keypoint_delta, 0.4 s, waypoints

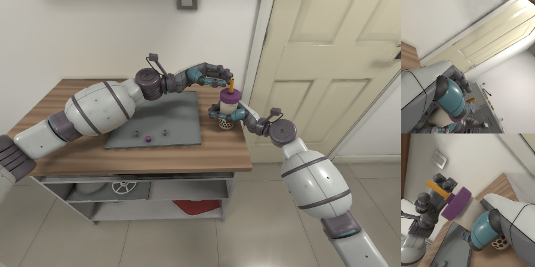R 45 426 517, -99 12 -1, -1 1 100, 0, tips 29 49 148, 30 68 150, 6 58 148. L 77 296 529, 86 -3 -50, -50 -3 -86, 27, tips 22 -34 153, 30 -81 154, 6 -81 154. Camera 484, 0 72 69, 100 0 0

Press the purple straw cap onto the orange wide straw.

R500501500499499501499500501t503521492i499486495m500500500 L460450502484551488495541493t499503500i500497500m500497500
